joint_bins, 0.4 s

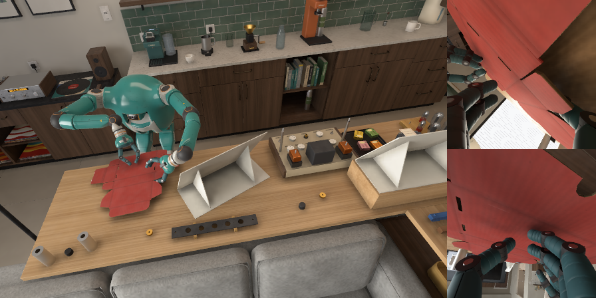R joints 128 44 -79 109 58 -69 -27, 568 86 912, 61 34 -71, -59 80 -12, 16, tips 0 -17 146, 12 17 147, -12 16 147. L joints 115 63 -82 42 -27 89 48, 661 216 916, -5 -81 -59, 70 39 -60, 68, tips 0 43 145, 12 -42 146, -12 -42 146. Torso joints 325. Base. Camera 1511 638 1854, -73 -5 -68, 0 100 -7

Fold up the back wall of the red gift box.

119 123 120 122 114 136 133 33 128 128 128 128 128 128 128 128 128 128 127 128 126 128 129 126 138 128 128 128 128 128 128 128 128 128 129 128 128 128
